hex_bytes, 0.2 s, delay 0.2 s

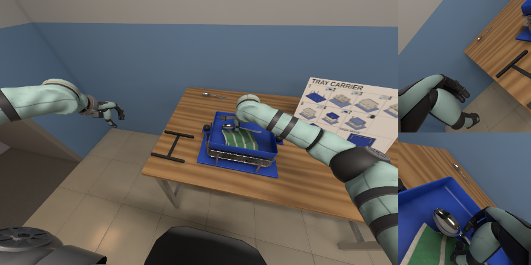R 163 461 438, -1 100 -7, 22 7 97, 13, tips 15 21 91, 15 56 92, 6 37 57. L -339 364 394, 0 100 0, -16 0 -99, 32, tips 12 -17 105, 18 -62 105, 4 -62 106. Base. Head 12 41. Camera 585, -2 75 67, 100 3 0

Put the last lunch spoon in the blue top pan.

7F47F2736800800800D498008008008008008008008008008008008008008008009A7800800800800800800800800800800800800800800
